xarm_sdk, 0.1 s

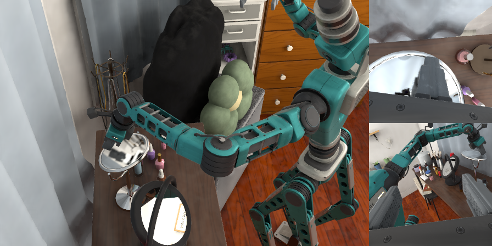R 383 -60 498, -33 93 -15, 94 31 -13, 94. L 499 561 252, 37 21 -90, 50 -86 0, 0. Camera -220 1091 1263, 43 -54 -73, -78 -63 1
right.set_servo_cartesian([383.1, -59.7, 498.4, -138.3, -78.6, 67.1])
right.set_gripper_position(850)
left.set_servo_cartesian([498.8, 560.6, 252.0, 179.8, -25.2, 30.3])
left.set_gripper_position(0)

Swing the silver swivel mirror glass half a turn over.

right.set_servo_cartesian([383.0, -59.7, 498.4, -138.3, -78.6, 67.1])
left.set_servo_cartesian([486.9, 557.6, 265.9, 179.9, -26.2, 30.2])
left.set_gripper_position(4)
